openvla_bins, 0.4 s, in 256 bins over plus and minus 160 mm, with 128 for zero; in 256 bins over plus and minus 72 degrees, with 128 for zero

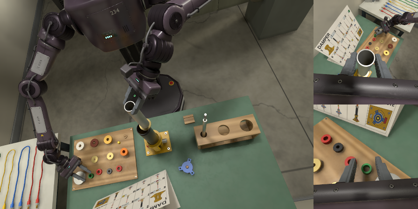R -392 394 1004, 73 61 31, -57 79 -21, 40. L -85 5 596, -43 74 52, -62 -66 43, 37. Base. Camera 1745, -21 -40 -89

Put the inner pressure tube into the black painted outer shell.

128 128 128 128 128 128 93 115 135 130 128 128 128 1 128 128 128
